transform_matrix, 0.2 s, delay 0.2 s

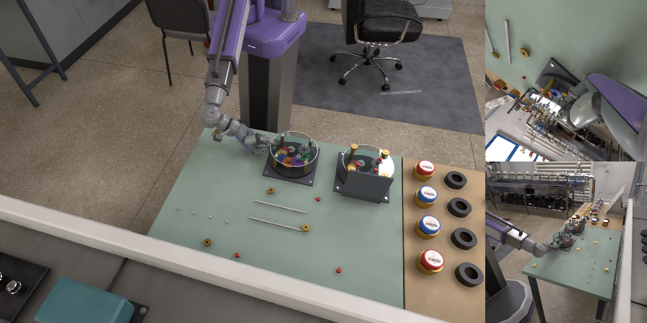R 477 395 70, -27 94 22, -6 21 -98, 0, tips 15 39 122, 23 54 121, 6 54 122, -8 29 64, -17 31 57. Base. Camera 1114 718 852, -52 -37 -77, -54 84 -4
matrix: 0.960 -0.061 -0.275 0.477 0.281 0.214 0.936 0.395 0.002 -0.975 0.222 0.070; gripper: 0.000; thumb: 0.015 0.039 0.122; index: 0.023 0.054 0.121; middle: 0.006 0.054 0.122; ring: -0.008 0.029 0.064; little: -0.017 0.031 0.057
base: 0.000 0.000 0.000

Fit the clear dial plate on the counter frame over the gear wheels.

matrix: 0.959 -0.051 -0.277 0.478 0.282 0.160 0.946 0.390 -0.004 -0.986 0.168 0.071; gripper: 0.004; thumb: 0.015 0.036 0.122; index: 0.024 0.056 0.122; middle: 0.006 0.057 0.122; ring: -0.008 0.029 0.065; little: -0.016 0.031 0.057
